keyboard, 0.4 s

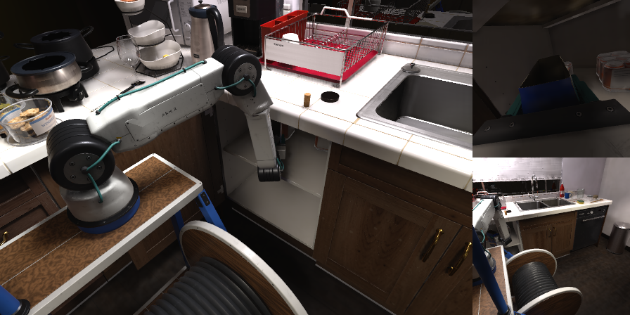R 108 722 1022, 15 1 99, 99 0 -15, 73. Camera 1410, -4 63 78, 100 7 0

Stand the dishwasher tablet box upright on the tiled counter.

> a44 r27 s71 x3
